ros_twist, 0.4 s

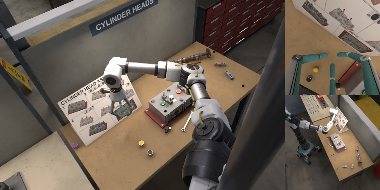R 508 -423 980, 0 1 -100, -40 -92 0, 34, tips 0 -23 199, 20 12 199, -20 12 199. Base. Camera 40 179 1952, 32 -58 -75, -92 -37 -10

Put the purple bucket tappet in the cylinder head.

twist: {linear: {x: 0.200, y: 0.208, z: 0.002}, angular: {x: 0.00, y: 0.00, z: 0.13}}
gripper: {position: 0.033}
thumb: {thumb_x: 0.000, thumb_y: 0.000, thumb_z: 0.000}
index: {index_x: 0.000, index_y: 0.000, index_z: 0.000}
middle: {middle_x: 0.000, middle_y: 0.000, middle_z: 0.000}
cmd_vel: {linear: {x: 0.000, y: 0.000}, angular: {z: 0.000}}
